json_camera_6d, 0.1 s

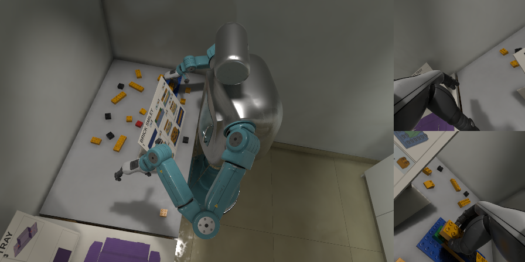R -163 -271 1549, -10 55 83, -98 -18 0, 26, tips 15 24 124, 22 65 126, 4 66 125. L -256 182 1037, -10 55 83, 99 -5 16, 96, tips 15 12 123, 21 -106 124, 4 -106 125. Base. Camera 1232, 11 -55 -83
{"right": {"position": [-0.163, -0.271, 1.549], "rotation": [-0.149, 0.816, -0.558, -0.983, -0.182, -0.003], "gripper": 0.026, "thumb": [0.015, 0.024, 0.124], "index": [0.022, 0.065, 0.126], "middle": [0.004, 0.066, 0.125]}, "left": {"position": [-0.256, 0.182, 1.037], "rotation": [-0.124, -0.837, 0.533, 0.987, -0.047, 0.155], "gripper": 0.096, "thumb": [0.015, 0.012, 0.123], "index": [0.021, -0.106, 0.124], "middle": [0.004, -0.106, 0.125]}, "base": [0.000, 0.000, 0.000]}

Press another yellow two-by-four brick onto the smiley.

{"right": {"position": [-0.168, -0.266, 1.554], "rotation": [-0.164, 0.809, -0.565, -0.980, -0.199, 0.000], "gripper": 0.012, "thumb": [0.016, 0.040, 0.120], "index": [0.021, 0.052, 0.122], "middle": [0.004, 0.060, 0.123]}, "left": {"position": [-0.256, 0.182, 1.037], "rotation": [-0.124, -0.837, 0.533, 0.987, -0.047, 0.155], "gripper": 0.096, "thumb": [0.015, 0.012, 0.123], "index": [0.021, -0.106, 0.124], "middle": [0.004, -0.106, 0.125]}, "base": [0.000, 0.000, 0.000]}
